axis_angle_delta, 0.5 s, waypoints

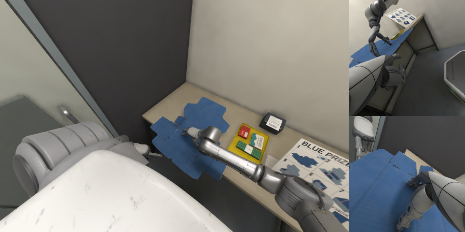R 472 209 796, 1 3 -100, 18 98 3, 104, tips 9 -10 133, 25 113 135, 6 113 135, -11 113 131. L 231 378 712, 14 -16 -98, -64 74 -21, 0, tips 29 -91 94, 29 -155 105, 6 -44 70, -11 -41 63. Base. Head 39 50. Camera 111 50 1506, 50 41 -76, 63 -78 0

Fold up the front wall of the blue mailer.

right position: -0.1 -0.2 -0.8; rotation: -0.82 0.53 -0.21 0.9; gripper: 9.1; thumb: 0.1 0.9 0.2; index: 0.0 -0.1 0.0; middle: -0.1 -0.9 0.2; ring: 0.0 0.0 0.0
left position: 2.2 -1.8 3.1; rotation: 0.75 0.66 -0.02 2.5; thumb: -0.1 0.0 0.0; index: -0.1 0.0 0.0; middle: 0.0 0.0 0.0; ring: 0.0 0.0 0.0
base: 0.0 0.0 0.0
